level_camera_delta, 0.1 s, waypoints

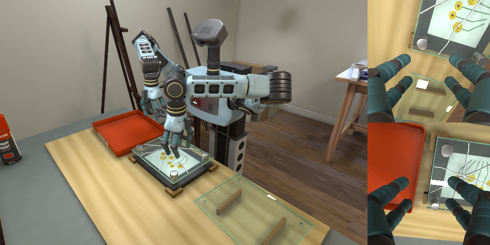R -143 425 897, -1 100 1, 76 1 -64, 52, tips 19 -35 131, 19 34 131, -19 34 131, -19 -34 131. L -28 430 628, 0 100 0, 53 0 85, 52, tips 19 35 131, 19 -33 131, -19 -33 131, -19 33 131. Base. Camera 613, -1 47 88, 100 2 0

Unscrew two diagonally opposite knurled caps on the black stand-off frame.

R537531496499505499510t500495500i500506500m500506500r500494500 L494533484500526500511t500504500i500493500m500493500r500507500 B499500500
